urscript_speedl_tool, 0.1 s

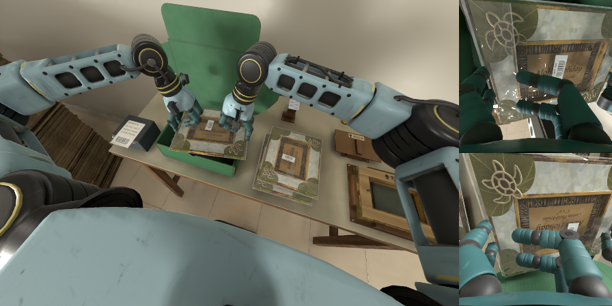R -1 394 322, -26 96 3, -95 -26 14, 32, tips 19 -66 129, 19 -17 103, -19 -17 103, -19 -66 129. L -113 393 337, 27 96 -4, 95 -27 -14, 36, tips 19 -16 115, 19 -68 127, -19 -68 127, -19 -17 103. Base. Camera 541, 0 87 50, 100 0 0

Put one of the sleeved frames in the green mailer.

speedl(in_tool([-0.039, 0.102, 0.026, -0.01, -0.12, 0.46]), a=5) # right
rq_move(216) # right
set_thumb([0.000, 0.000, 0.000]) # right
set_index([0.000, 0.000, 0.000]) # right
set_middle([0.000, 0.000, 0.000]) # right
set_ring([0.000, 0.000, 0.000]) # right
speedl(in_tool([0.099, -0.089, -0.024, -0.01, -0.15, 0.49]), a=5) # left
rq_move(207) # left
set_thumb([0.000, 0.000, 0.000]) # left
set_index([0.000, 0.000, 0.000]) # left
set_middle([0.000, 0.000, 0.000]) # left
set_ring([0.000, 0.000, 0.000]) # left
set_base([0.000, 0.000, 0.00])
